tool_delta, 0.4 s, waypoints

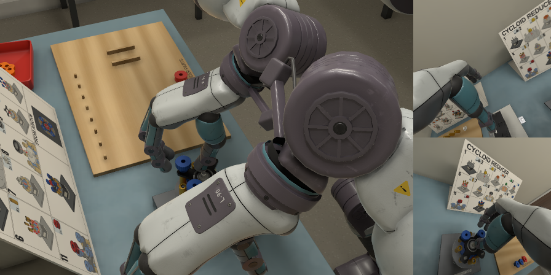R -31 601 542, -5 100 2, -99 -5 15, 32, tips 21 31 153, 34 83 154, 9 83 154. L -11 492 268, 0 100 0, 93 0 37, 119, tips 22 14 152, 30 -130 154, 6 -130 154. Camera 1538, 1 72 70, 100 -1 0

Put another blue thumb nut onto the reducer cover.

R509509493474502495501t501501500i500500500m500500500 L500500500
